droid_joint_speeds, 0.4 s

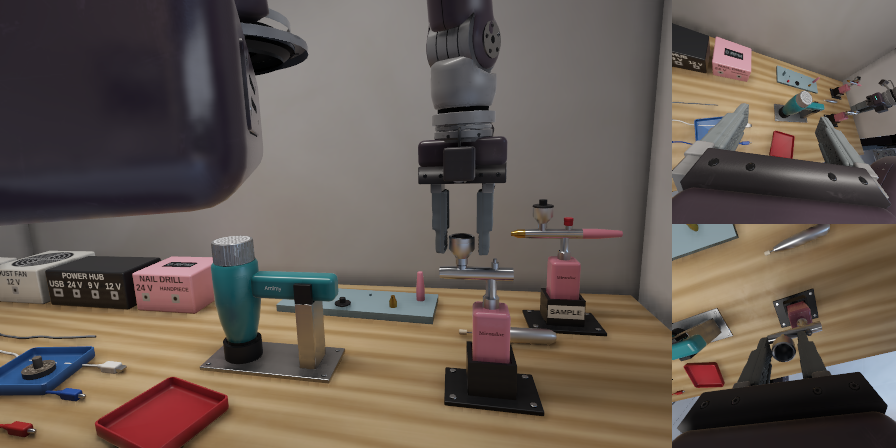R joints 55 25 36 108 0 11 155, 236 -443 1051, 0 0 -100, -51 -86 0, 38. L joints 18 -9 46 136 -75 -53 -146, 327 93 1212, 49 -65 -58, -56 -75 35, 94. Torso joints 921. Base. Camera -228 -229 1177, 97 -13 -19, -14 -99 -6

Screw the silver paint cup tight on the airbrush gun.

[0.00, 0.00, 0.00, 0.00, 0.01, 0.01, -1.79, 0.60, 0.00, 0.00, 0.00, 0.00, 0.00, 0.00, 0.00, 0.00, 0.000, 0.000, 0.000, 0.000]
